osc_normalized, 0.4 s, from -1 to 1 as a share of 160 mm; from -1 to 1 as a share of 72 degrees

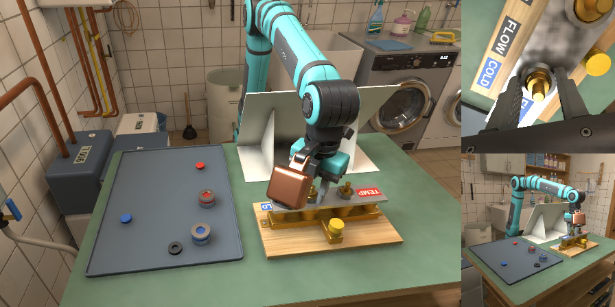R 743 17 937, 0 0 -100, 72 69 0, 36. Base. Camera 1201 -222 1392, -81 10 -58, 12 99 0

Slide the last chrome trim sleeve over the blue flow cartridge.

[-0.002, -0.003, 0.000, 0.000, 0.000, 0.000, 0.14, 0.000, 0.000, 0.000]
